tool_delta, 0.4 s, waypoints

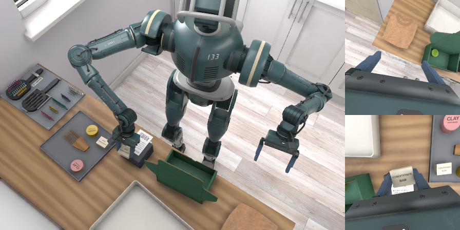R -210 1260 572, -15 95 -27, -89 -1 45, 54. L 374 1099 451, -22 83 -50, -92 -1 39, 110. Base. Camera 1380, 0 86 52, 100 0 0

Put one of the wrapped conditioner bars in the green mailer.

R460361485501500501497 L500500499 B500500500
